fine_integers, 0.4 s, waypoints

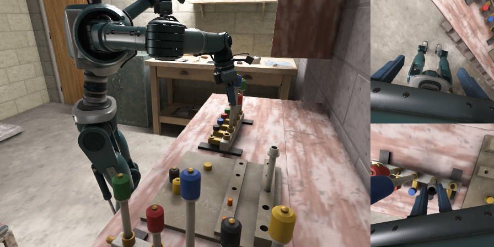R 474 -306 172, 25 -4 -97, -16 -99 0, 19. L 301 59 389, 0 0 -100, 0 -100 0, 110. Base. Camera 96 -1094 458, 23 89 -40, 97 -25 0
47439,-30588,17207,30866,-2570,4018,1949,30123,5909,38909,31409,7,-6,11000,0,0,0

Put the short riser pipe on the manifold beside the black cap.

47255,-30642,14810,30774,-2873,4043,0,30129,5950,38938,31408,8,-6,11000,-25,8,-2
